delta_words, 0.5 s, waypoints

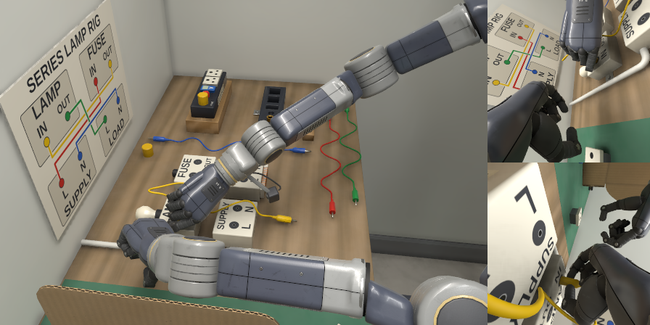R -150 648 626, -76 61 24, -31 -2 -95, 1, tips 14 36 105, 18 57 108, 6 45 63, -10 43 56, -22 41 51. L -178 609 475, -48 87 9, 26 24 -94, 15, tips 17 -26 107, 17 -68 108, 6 -44 75, -10 -40 66, -21 -39 60. Base. Camera 698, -1 63 77, 100 1 0

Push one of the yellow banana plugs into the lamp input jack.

R right 3 down 2 away 4 tipaway 0 open 16t504488502i499513499m500499508r500497507l501498509 L left 2 down 2 near 1 tipaway 0 open 1t500500500i500500500m500500500r500500500l500500500 B500500500
